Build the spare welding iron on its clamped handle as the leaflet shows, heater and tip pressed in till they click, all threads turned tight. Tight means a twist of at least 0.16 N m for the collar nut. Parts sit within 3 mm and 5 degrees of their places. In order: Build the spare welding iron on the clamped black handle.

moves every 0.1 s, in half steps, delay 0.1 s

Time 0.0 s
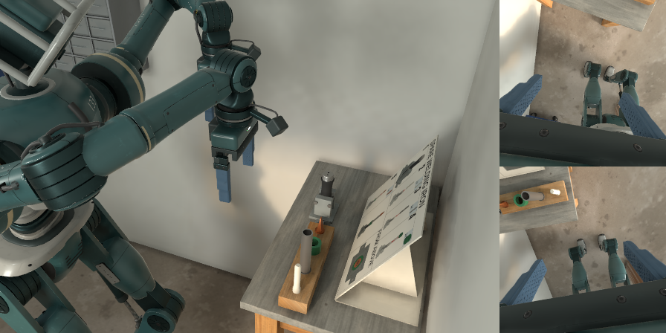C535 R491630421500600500468500405110e438586369 L478629493500600500467500406110e446576561

hold
B500500503
B502501511
B504502522
B505504534
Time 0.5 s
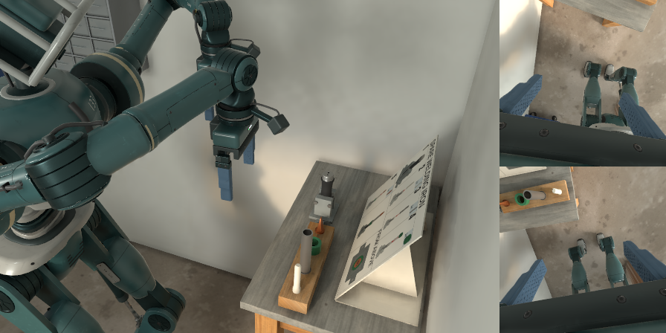C535 R492630423500600500470500405110e440586370 L478629495500600500469500405110e445576562

B506505545
B508506555
B510507563
B510508570
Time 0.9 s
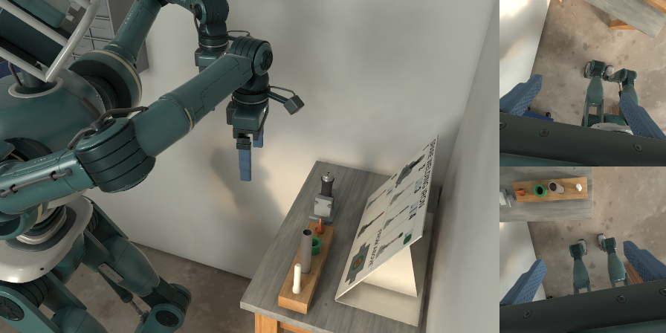C535 R499630440500600500483500401110e453586378 L475629509500600500482500402110e434576570

B511508575
B511509580
B512509582
B512509581
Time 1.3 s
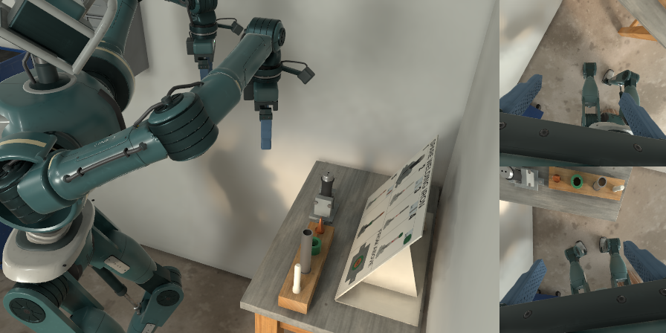C535 R506630468499600500505500400110e473586398 L466629530500600500504500400110e414576580

B512509582
B511509578
B510508574
B510508568
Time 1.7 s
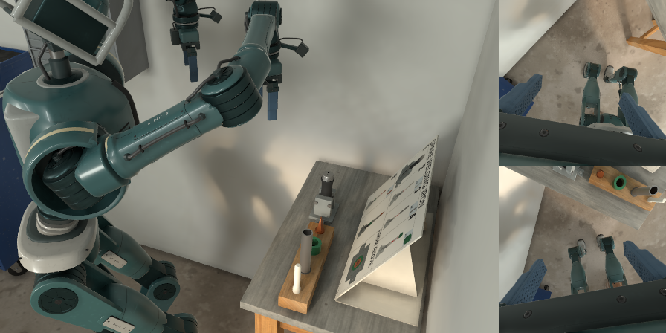C535 R505630499499600500528500404110e490586423 L453629550500600500527500404110e390576587

B509507561
B508506553
B506504543
B505503532
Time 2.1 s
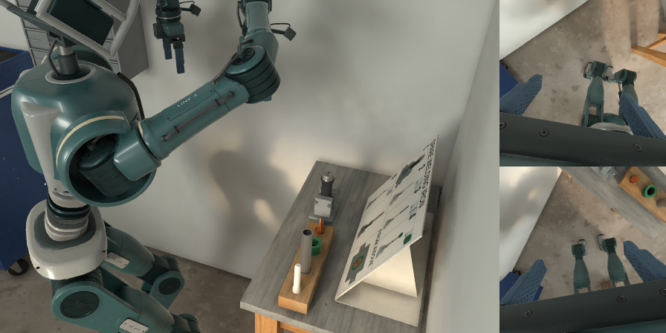C535 R500630521500600500544500410110e499586445 L440629563500600500543500410110e371576588

B503502520
B501501509
hold
hold
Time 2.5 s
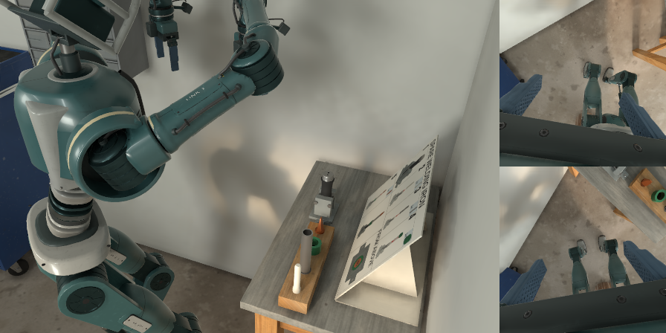C535 R498630528500600500549500413110e501586453 L436629566500600500548500412110e364576587

hold
hold
hold
hold
R501504492502500499460
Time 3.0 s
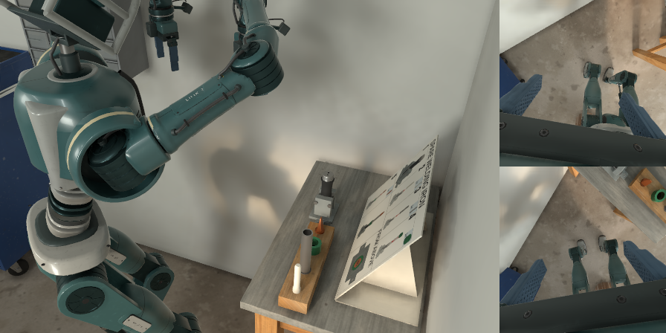C535 R498630527500600500549500413110e501586453 L436629566500600500548500412110e364576587

R504510479500498497460
R508520464502498496460
R513528450504498492460
R516536431506496491460
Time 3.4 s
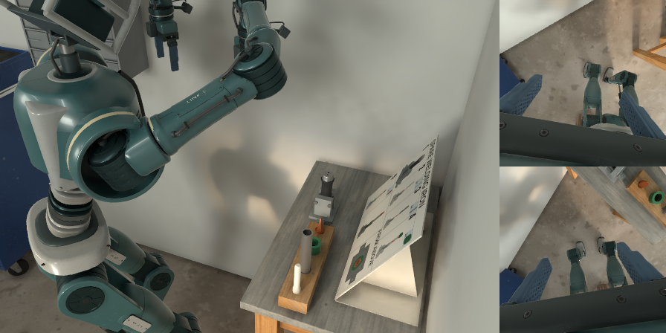C535 R499632523501600501550500413089e503587449 L436629566500600500548500412110e364576587

R518542417507496490460
R520548410506496488467
R520548410506494488500e514522398
R520548410506494488500e506522394
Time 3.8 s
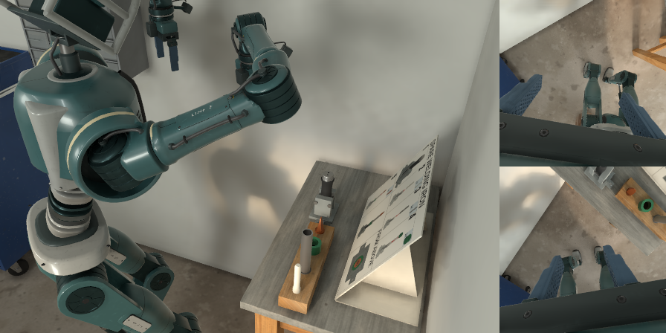C535 R503641507509599506552500415053e508591430 L436629566500600500548500412110e364576587

R522548409506496488500e498526394
R521548407507496490500
R520548410507494490500
R520548410508494487500
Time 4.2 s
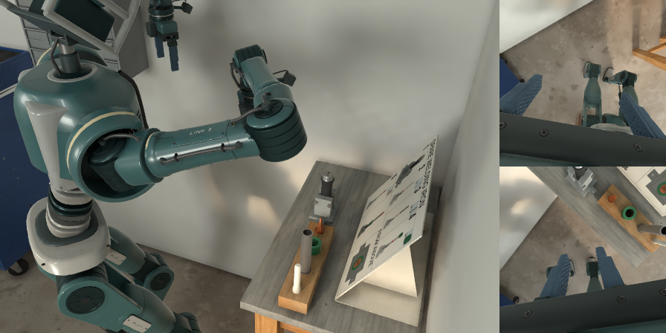C535 R507651488517598512555500417038e508597407 L436629566500600500548500412110e364576587

R519548408508496487500
R521548407507496490500
R521548407507496490500
R522548409506496488500
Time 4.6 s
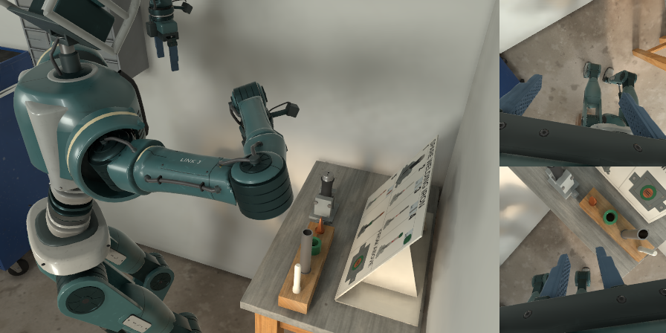C535 R511661469525595519558500419038e501608384 L436629566500600500548500412110e364576587

R519548408506496488500
R519548408509494488500
R519548408509494488500
R519548408507496490500
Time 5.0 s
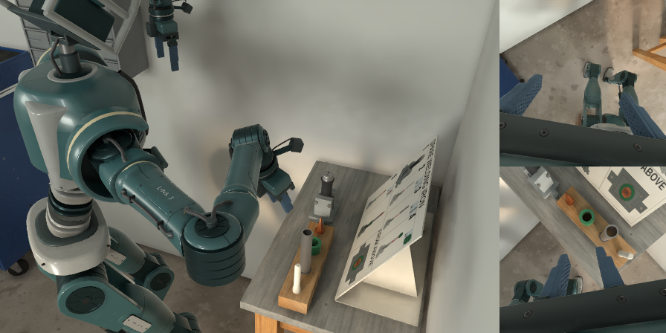C535 R515671450532591525562500421038e482619363 L436629566500600500548500412110e364576587

R519546411507496490500e382536448
R517538425507496490500
R513530440507496492500
R508524457502498496500
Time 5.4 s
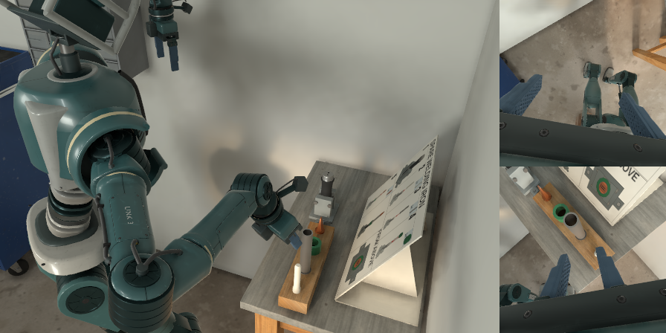C535 R519680432538587532564500423038e459626351 L436629566500600500548500412110e364576587

R506516471500500497500
R505506486500500497500
R502502496
R500500500
